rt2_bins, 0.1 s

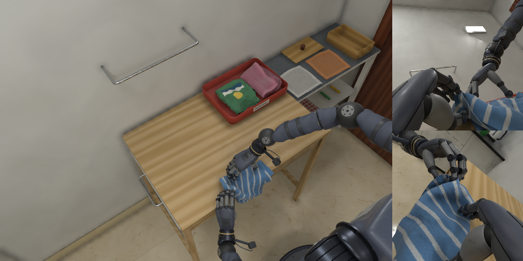R 553 122 835, 1 2 -100, 10 99 2, 96, tips 15 -9 123, 21 104 125, 4 106 125, -13 107 122, -28 104 102. L 490 227 851, 75 -64 -18, -24 -1 -97, 27, tips 15 -25 124, 21 -68 125, 4 -68 125, -12 -69 122, -28 -70 109. Base. Camera 43 551 2099, 53 -24 -81, -51 -86 -8

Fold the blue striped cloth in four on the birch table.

0 128 128 128 128 129 130 0 128 128 128 128 128 128 128 128 128 128 128 128 128 128 128 128 127 128 128 128 129 182 128 128 128 128 128 128 128 128 128 128 128 128 128 128 128 128 128 128
